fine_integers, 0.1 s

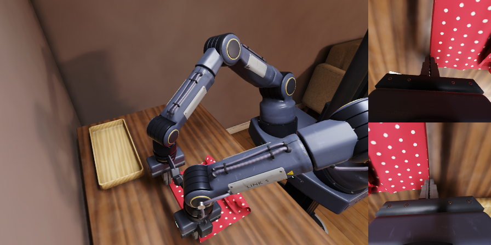R 597 -88 856, 0 0 -100, 100 4 0, 2. L 589 107 856, -1 0 -100, -100 -4 1, 2. Base. Camera 730 330 1463, -33 -70 -63, -90 43 0
59723,-8771,85592,21763,22647,-27,156,58930,10743,85566,22628,-21722,-81,176,0,0,0

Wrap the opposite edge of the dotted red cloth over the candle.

58707,-8790,88514,21771,22644,-24,27,58002,10677,88488,22625,-21734,-65,458,4,0,0
